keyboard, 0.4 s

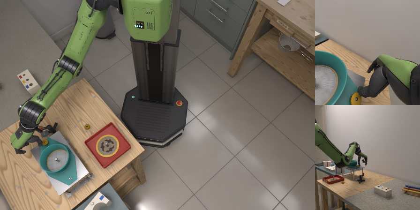R -530 1023 300, 1 100 0, -84 1 -55, 32, tips 23 17 124, 15 84 125, 6 44 74, -10 40 66. Base. Camera 1166, 0 90 43, 100 1 0

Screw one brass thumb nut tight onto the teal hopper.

> d28 q5 z6 thumb -4 -6 0 B 0 0 -0.1
